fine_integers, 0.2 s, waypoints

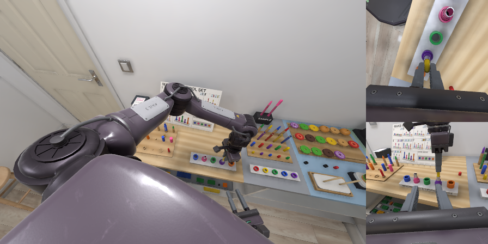R 302 -104 143, 71 67 -22, 69 -73 0, 33. L 459 -16 105, -1 0 -100, 76 65 -1, 10. Base. Head 34 53. Camera 116 39 770, 50 34 -80, 55 -83 0
30196,-10430,14304,-19965,-7928,-15923,3350,45948,-1646,10454,-13035,-28511,133,1041,0,0,0,5873,9209

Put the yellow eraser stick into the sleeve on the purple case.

30236,-10386,14283,-20000,-7857,-16003,3349,45883,-1599,8735,-12980,-28569,149,0,-16,-8,5,5792,9206
